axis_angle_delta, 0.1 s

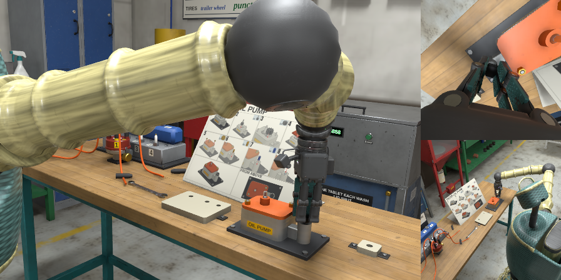R 674 -463 84, 0 0 -100, 66 76 0, 22. Camera -68 -945 447, 66 72 -23, 74 -67 3

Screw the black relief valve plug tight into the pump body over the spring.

position: 0.0 0.1 0.0; rotation: 0.00 0.00 -1.00 25.9; gripper: 1.2
